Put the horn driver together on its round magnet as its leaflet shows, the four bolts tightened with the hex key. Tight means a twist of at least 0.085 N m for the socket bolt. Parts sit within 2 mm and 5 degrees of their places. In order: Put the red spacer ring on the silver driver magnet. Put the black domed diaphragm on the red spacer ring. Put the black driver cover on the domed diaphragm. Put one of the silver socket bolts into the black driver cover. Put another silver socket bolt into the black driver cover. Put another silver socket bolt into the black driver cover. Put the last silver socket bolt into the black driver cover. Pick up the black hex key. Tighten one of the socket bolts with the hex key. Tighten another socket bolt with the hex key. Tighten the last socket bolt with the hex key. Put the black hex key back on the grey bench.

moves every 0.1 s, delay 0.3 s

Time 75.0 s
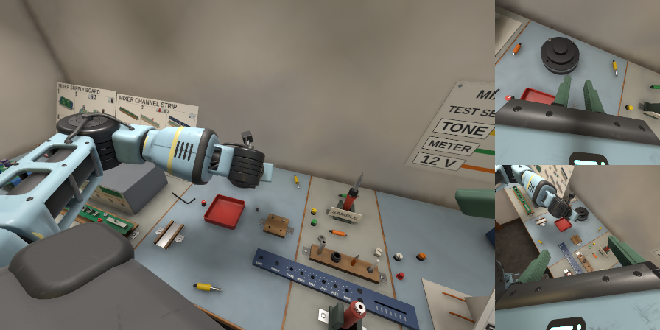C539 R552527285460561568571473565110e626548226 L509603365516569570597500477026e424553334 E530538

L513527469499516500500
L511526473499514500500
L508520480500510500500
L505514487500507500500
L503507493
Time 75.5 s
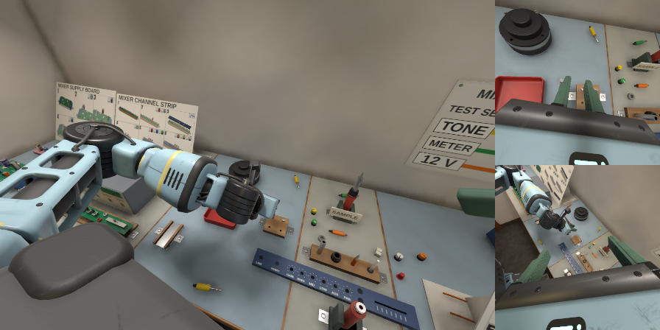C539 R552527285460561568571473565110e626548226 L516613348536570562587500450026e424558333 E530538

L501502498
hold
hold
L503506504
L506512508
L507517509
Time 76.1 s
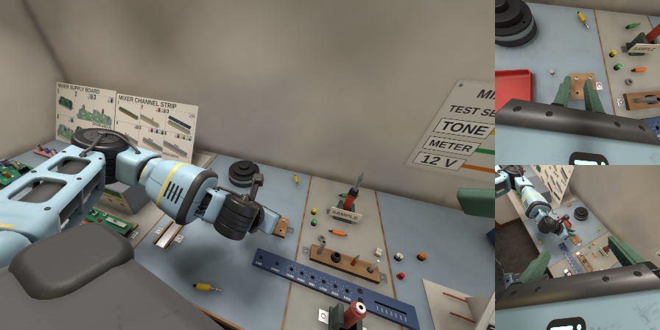C539 R552527285460561568571473565110e626548226 L518620341542570558581500441026e424561333 E530538

L508518510
L507515509
L505512507
L503510505
L503509504500501500500
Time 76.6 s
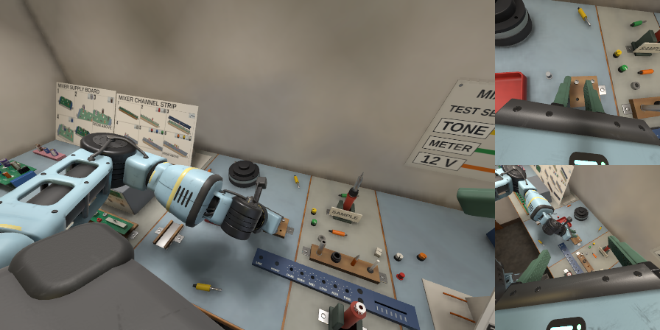C539 R552527285460561568571473565110e626548226 L522626345542570558581500441026e427565333 E530538

L502505502
hold
hold
L500500500500500499475
hold
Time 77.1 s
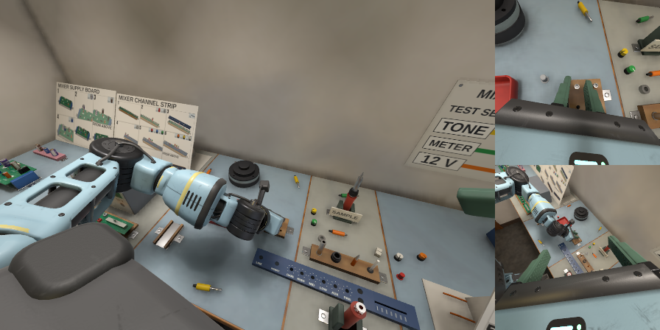C539 R552527285460561568571473565110e626548225 L524632348543570558580500441026e429567333 E530538

hold
hold
hold
hold
L500496500
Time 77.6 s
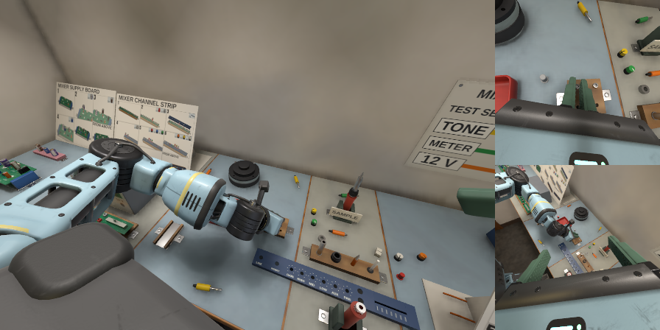C539 R552527285460561568571473565110e626548226 L524632348543569558580499440009e429567333 E530538

L500493500
L500493500
L500493500
L500490500
L500487501
L497480505e496485501
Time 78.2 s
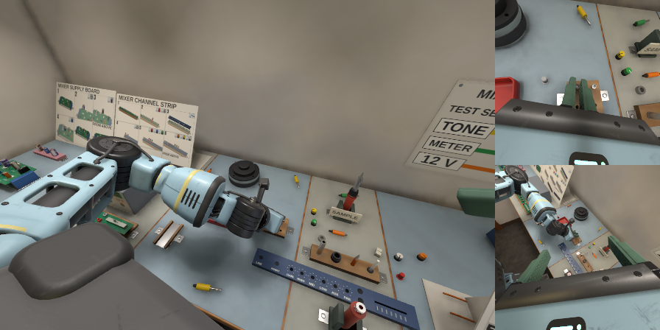C539 R552527285460561568571473565110e626548226 L524629348543569558580499441009e428566333 E530538

L492474511
L484473522
L477477533
L472482540500499500500
L470488542
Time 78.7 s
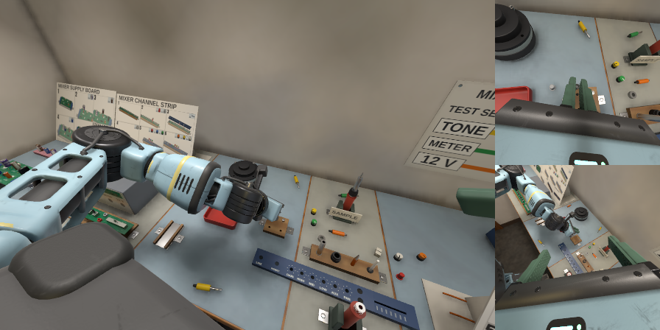C539 R552527285460561568571473565110e626548226 L521619352543569558580500440009e425560333 E530538

L470493542
L470497542
L472503538
L477508532
L483509523e496498498
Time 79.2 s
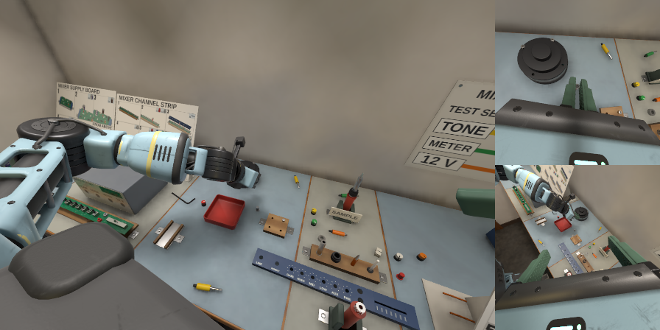C539 R552527285460561568571473565110e626548225 L507612372543569558581500441009e410554329 E530538

L489507515
L495503508
L498502502
hold
hold
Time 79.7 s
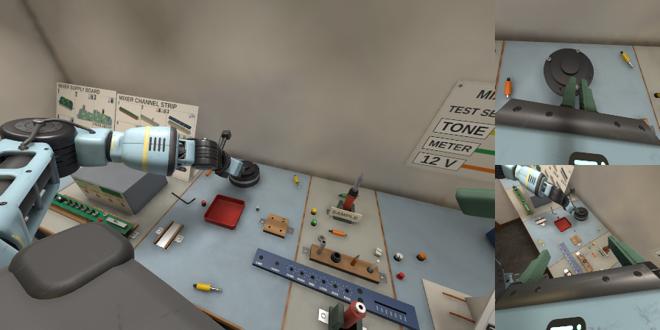C539 R552527285460561568571473565110e626548226 L496615388543569558581500441009e405553327 E530538

L494502504
L488505508
L486507508
L489507507
L494507504
L498508501
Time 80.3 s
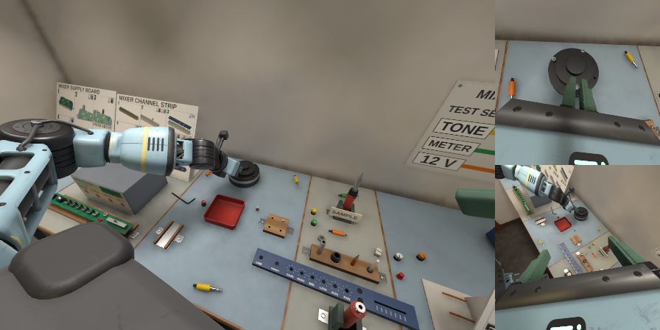C539 R552527285460561568571473565110e626548226 L493616389543569558581500441009e404553326 E530538

L500508500
L500506500
L500503500
hold
hold
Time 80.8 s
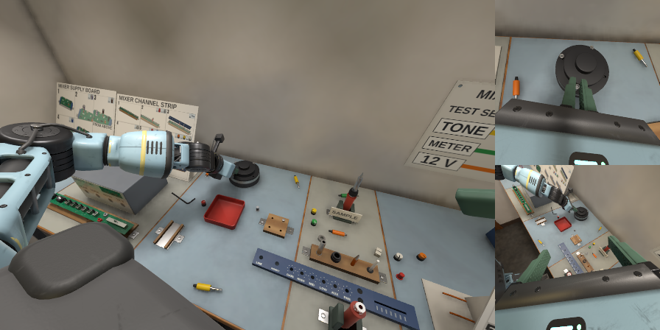C539 R552527285460561568571473565110e626548225 L490620391543569558581500441009e403555326 E530538

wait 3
L500501500
L500501500500500501510
L499501500500500501507
L499500500500500500500
hold
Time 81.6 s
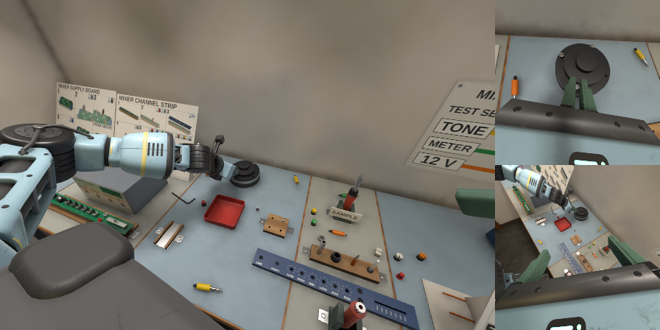C539 R552527285460561568571473565110e626548226 L490621391543569558581500441009e403555326 E530538

L500499499
L500493499
L499487499500500500510
L495485495
L491486490
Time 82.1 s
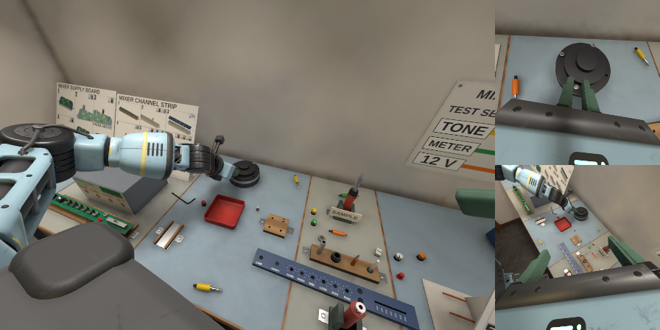C539 R552527285460561568571473565110e626548225 L490621391542570558581500441016e403555326 E530538

L491489490
L494492492
L497497496
hold
hold
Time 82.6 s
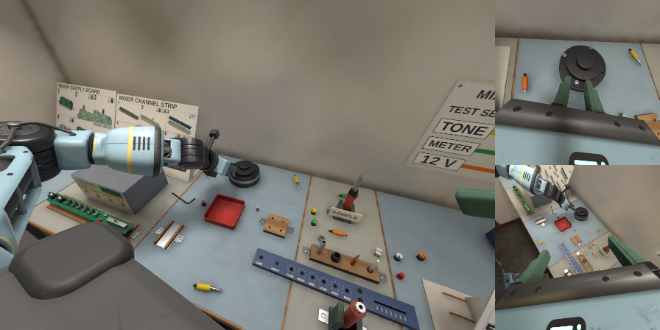C539 R552527285460561568571473565110e626548226 L487614388542569558581500441026e398553323 E530538

L506497494500498500500
L513493486500495500500
L521489478500493500500
L526487472500492500500
L529486468500490500500
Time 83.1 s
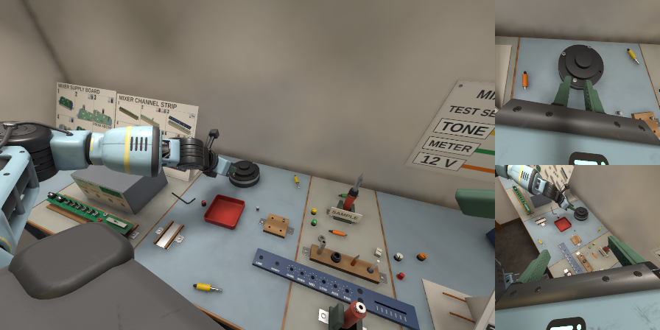C539 R552527285460561568571473565110e626548225 L487613386542569559581500442026e397552323 E530538

L532487465500489500500e533496516
L534492464500489500500e543495518
L534498464500489500500
L533507464500489500500
L532512464500489500500
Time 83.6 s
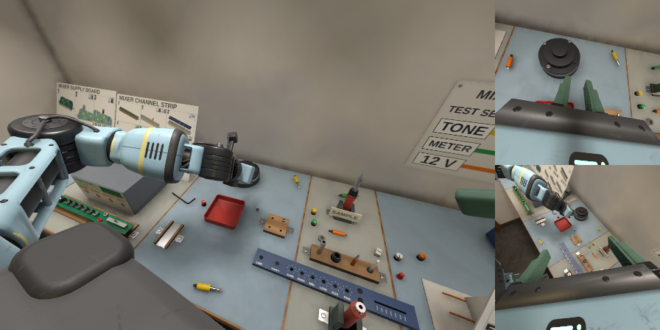C539 R552527285460561568571473565110e626548226 L501606370531570565590500456026e409552329 E530538

L531518465500489500500
L530521467500490500500
L526521471500491500500
L522518476501493500500
L516514482500495500500
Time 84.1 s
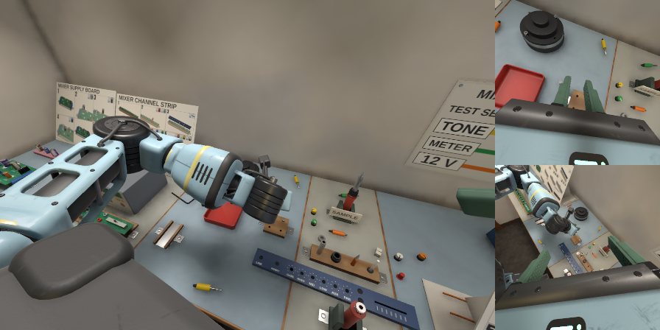C539 R552527285460561568571473565110e626548226 L519610350517570570597500476026e438556335 E530538

L511510487500496500500
L506505493500498500500
hold
hold
hold
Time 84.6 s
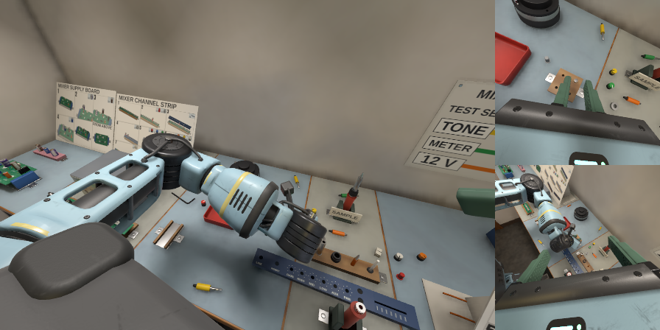C539 R552527285460561568571473565110e626548226 L530619338508569572599500489026e458564333 E530538

L500506505
L500513509e500502499
L500519512
L501519512
L501517510
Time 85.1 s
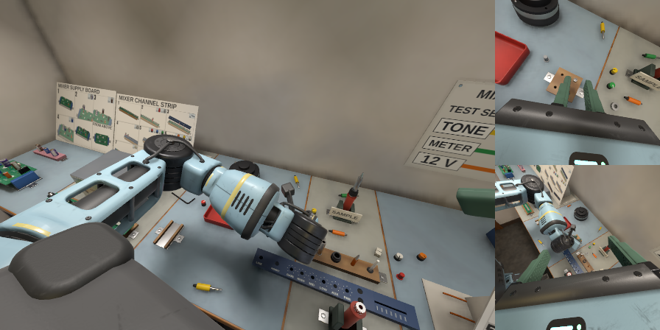C539 R552527285460561568571473565110e626548226 L530621339508569572599500489026e458565333 E530538

L501513508
L501511507
L500509505
L500505503
hold
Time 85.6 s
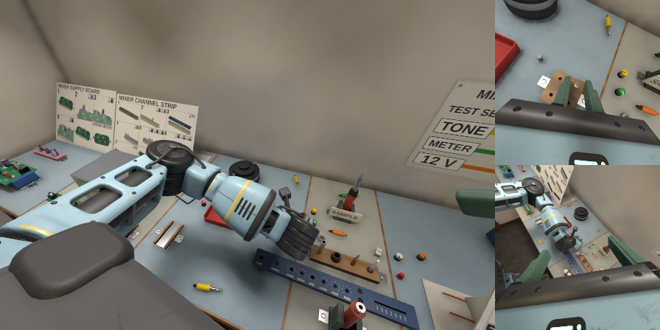C539 R552527285460561568571473565110e626548225 L531630344508569572599500489026e458569332 E530538

hold
hold
L501501500
L501501500500500500475
hold
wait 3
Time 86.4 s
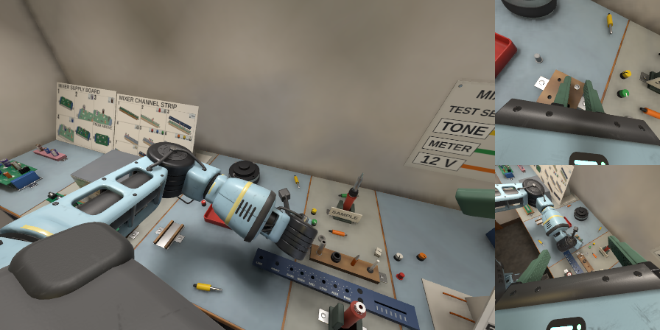C539 R552527285460561568571473565110e626548226 L531632345508569572599500489025e458570332 E530538

hold
L499498500
L500495500
L500493501
L500492500
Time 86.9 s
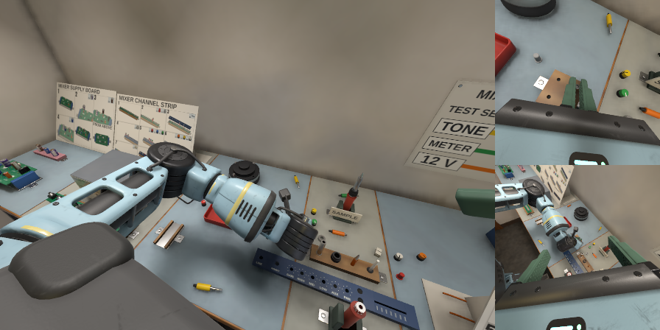C539 R552527285460561568571473565110e626548226 L531632345508569572599500489009e458570332 E530538

L500490500
L500486501
L497482508500497500500
L493480518500493500500
L488485532500488500500
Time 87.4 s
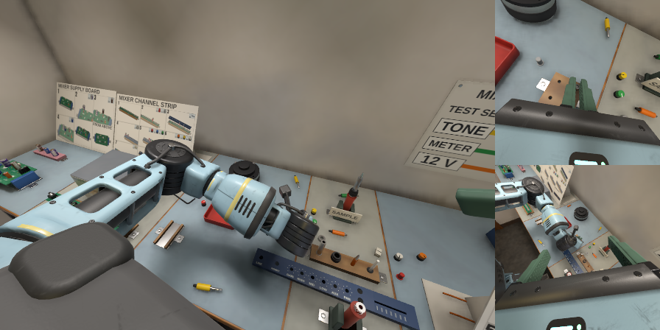C539 R552527285460561568571473565110e626548226 L531628345508569571599500489009e457568332 E530538

L484490544500484500500
L481492548500482500500
L480492550500481500500e500493501
L481492550500482500500
L482491548501482500500
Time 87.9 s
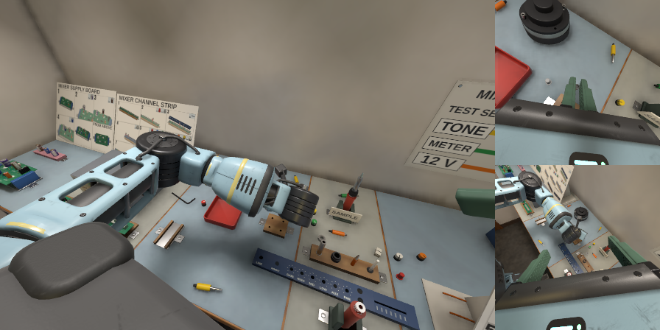C539 R552527285460561568571473565110e626548226 L527621356498570572600500503009e455564334 E530538

L483492542501484500500
L486494536501486500500
L490495528501490500500
L494497518500493500500
L496498509
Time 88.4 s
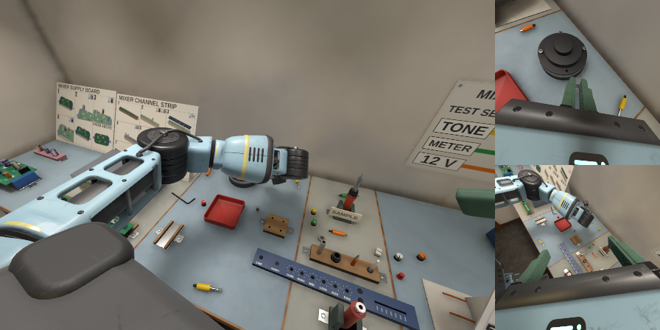C539 R552527285460561568571473565110e626548225 L516616385472570566592500539009e457561333 E530538

hold
hold
hold
L494504496
L488508492
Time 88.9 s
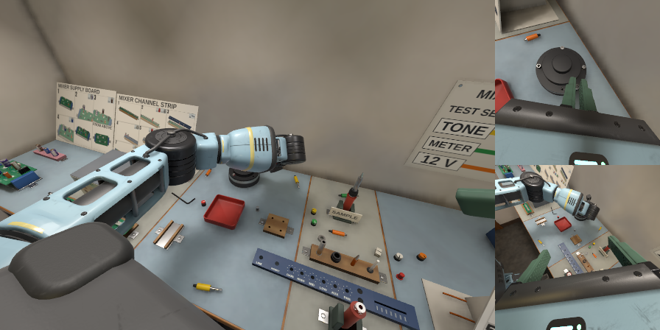C539 R552527285460561568571473565110e626548226 L512614394464570562587500550009e461561332 E530538

L486510492
L489509494
L494510496
L498510499
L500508500
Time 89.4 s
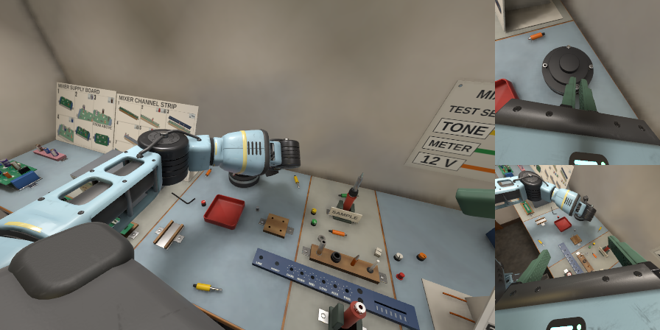C539 R552527285460561568571473565110e626548225 L509617392464570562587500550009e456562333 E530538

L500505500
L500503500
hold
hold
hold
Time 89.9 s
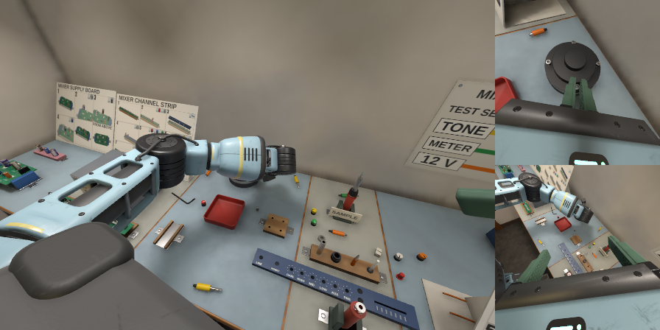C539 R552527285460561568571473565110e626548225 L507621391464570562587500550009e455565333 E530538

hold
L500500499
L500501499
L499501500500500500510
L499501500500500500507
hold
L500500500
